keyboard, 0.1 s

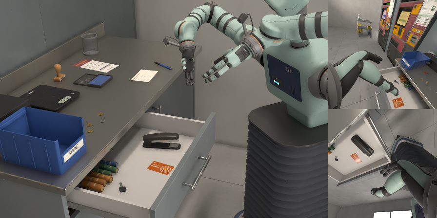R 64 624 1422, -9 17 -98, 25 96 15, 47, tips 13 9 104, 18 70 105, 4 69 105. L 123 463 1097, -72 60 35, 39 -8 92, 81, tips 13 10 103, 18 -89 104, 3 -89 105. Camera 889, -2 47 88, 100 4 0

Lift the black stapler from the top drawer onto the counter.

R> a1 f1 s8 k3 e1 l3
